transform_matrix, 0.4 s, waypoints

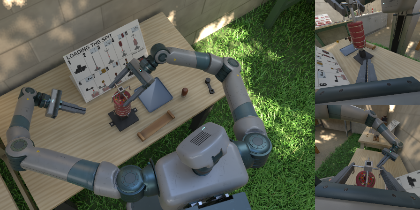R 491 195 1021, -32 79 -52, 93 38 0, 98. L 524 373 858, -30 -84 -46, -94 34 0, 4. Base. Camera -117 276 2338, 36 -16 -92, -27 -96 6
right matrix: -0.198 0.926 -0.321 0.491 0.485 0.378 0.789 0.195 0.851 0.000 -0.524 1.021; gripper: 0.098
left matrix: -0.157 -0.940 -0.304 0.524 -0.427 0.342 -0.837 0.373 0.890 -0.001 -0.455 0.858; gripper: 0.004
base: 0.000 0.000 0.000

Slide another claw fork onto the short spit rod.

right matrix: -0.198 0.926 -0.320 0.491 0.485 0.377 0.789 0.194 0.852 0.001 -0.524 0.956; gripper: 0.088
left matrix: -0.157 -0.940 -0.304 0.524 -0.427 0.342 -0.837 0.374 0.890 -0.001 -0.455 0.858; gripper: 0.007
